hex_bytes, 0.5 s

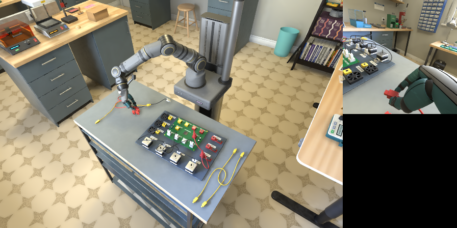R -253 828 834, 55 82 -17, -30 0 -95, 3, tips 13 28 104, 13 51 105, 6 38 54. Base. Camera 1758, -4 73 68, 100 5 0

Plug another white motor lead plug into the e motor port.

72FAC37725627F2BACFFF8178527D98127B07DC8008007F4800800800
